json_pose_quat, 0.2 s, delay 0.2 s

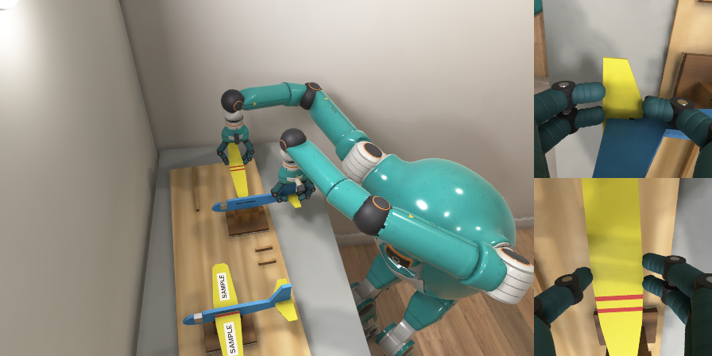R 354 -563 123, 0 3 -100, -93 36 1, 44, tips 0 -36 145, 12 25 146, -12 25 147. L 296 -311 117, -4 2 -100, 94 -34 -5, 30, tips 0 25 130, 12 -22 131, -12 -22 130. Base. Camera 825 348 1022, -39 -60 -70, -84 54 1
{"right": {"position": [0.354, -0.563, 0.123], "rotation": [0.009, -0.566, 0.824, 0.011], "gripper": 0.044, "thumb": [0.000, -0.036, 0.145], "index": [0.012, 0.025, 0.146], "middle": [-0.012, 0.025, 0.147]}, "left": {"position": [0.296, -0.311, 0.117], "rotation": [0.022, -0.818, -0.575, 0.011], "gripper": 0.030, "thumb": [0.000, 0.025, 0.130], "index": [0.012, -0.022, 0.131], "middle": [-0.012, -0.022, 0.130]}, "base": [0.000, 0.000, 0.000]}

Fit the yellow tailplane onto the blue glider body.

{"right": {"gripper": 0.028, "thumb": [0.000, -0.029, 0.145], "index": [0.012, 0.021, 0.146], "middle": [-0.012, 0.020, 0.146]}, "left": {"position": [0.300, -0.313, 0.117], "rotation": [0.022, -0.818, -0.575, 0.010], "gripper": 0.014, "thumb": [0.000, 0.020, 0.129], "index": [0.012, -0.019, 0.130], "middle": [-0.012, -0.019, 0.129]}}
